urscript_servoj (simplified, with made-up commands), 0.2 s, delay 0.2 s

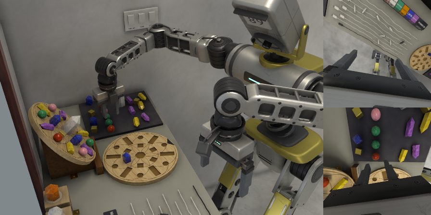R joints 73 82 -77 99 -97 89 -69, 389 -465 901, -1 -7 -100, -100 8 1, 40. L joints 128 38 -109 83 -62 99 -137, 470 210 1130, 0 0 -100, 0 -100 0, 110. Torso joints 386. Base. Camera 931 624 1728, -49 -67 -56, -80 60 -3
right: servoj([1.2760, 1.4272, -1.3411, 1.7248, -1.6873, 1.5486, -1.1980])
right: rq_move(163)
left: servoj([2.2277, 0.6587, -1.9047, 1.4522, -1.0761, 1.7205, -2.3960])
left: rq_move(0)
set_torso([0.386])
set_base([0.000, 0.000, 0.0000])

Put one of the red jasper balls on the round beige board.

right: servoj([1.2262, 1.5383, -1.3293, 1.5042, -1.6168, 1.4751, -1.5191])
